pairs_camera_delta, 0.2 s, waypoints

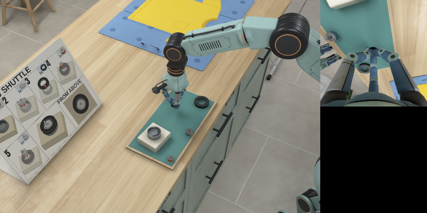R 53 -19 1456, 0 68 74, -19 -72 67, 0, tips 0 -8 146, 6 3 146, -7 4 146. Base. Camera 1126, 0 -68 -74

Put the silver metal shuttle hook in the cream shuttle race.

position x=-10 y=+1 z=-26 rotation rx=+0.0 ry=-15.1 rz=-16.5 thumb thumb_x=+0 thumb_y=+8 thumb_z=-4 index index_x=-10 index_y=-6 index_z=-6 middle middle_x=+10 middle_y=-5 middle_z=-6
